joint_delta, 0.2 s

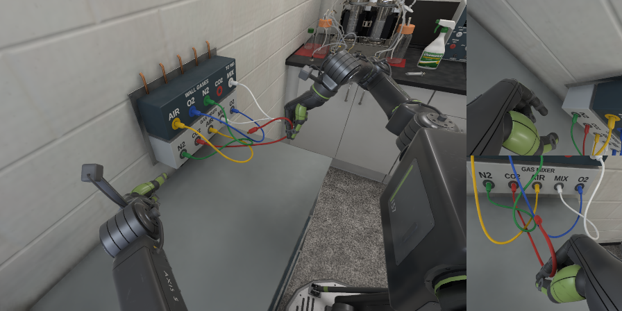R joints 98 72 -65 137 89 -97 111, 361 -226 257, 3 46 -89, 77 -58 -27, 0, tips 13 42 124, 17 50 125, 6 45 63, -11 43 56, -22 42 51. L joints 108 42 -107 83 -58 35 -90, 622 82 285, 5 -96 -27, -77 -21 60, 17, tips 15 -24 124, 15 -69 125, 7 -43 74, -10 -40 66, -21 -39 59. Torso joints 417. Base. Camera 306 371 694, 28 -69 -66, -94 -35 -4

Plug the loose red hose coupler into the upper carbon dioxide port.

R477522507523490557418500t504519492i504479490m500500501r500500500l501500500 Lt500500500i499500500m500500500r500500499l500500500
